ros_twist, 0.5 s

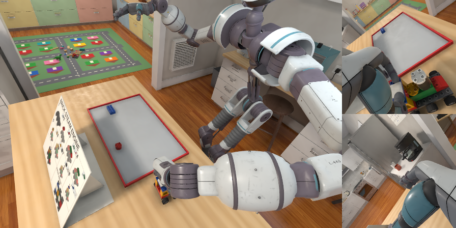R 628 -411 457, 53 81 -25, 82 -57 -9, 119, tips 21 -14 152, 30 130 154, 6 130 155. L 621 419 102, 0 1 -100, -25 97 1, 14, tips 24 -34 134, 27 -79 135, 9 -56 78. Base. Camera 766 741 783, -29 -68 -67, -95 30 10

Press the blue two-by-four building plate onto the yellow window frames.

right_twist: {linear: {x: 0.000, y: 0.000, z: 0.000}, angular: {x: 0.00, y: 0.00, z: 0.00}}
right_gripper: {position: 0.119}
right_thumb: {thumb_x: 0.000, thumb_y: 0.000, thumb_z: 0.000}
right_index: {index_x: 0.000, index_y: 0.000, index_z: 0.000}
right_middle: {middle_x: 0.000, middle_y: 0.000, middle_z: 0.000}
left_twist: {linear: {x: 0.000, y: 0.002, z: -0.018}, angular: {x: 0.00, y: 0.01, z: 0.00}}
left_gripper: {position: 0.000}
left_thumb: {thumb_x: 0.002, thumb_y: -0.015, thumb_z: -0.008}
left_index: {index_x: 0.003, index_y: 0.014, index_z: -0.009}
left_middle: {middle_x: 0.000, middle_y: 0.000, middle_z: 0.000}
cmd_vel: {linear: {x: 0.000, y: 0.000}, angular: {z: 0.000}}
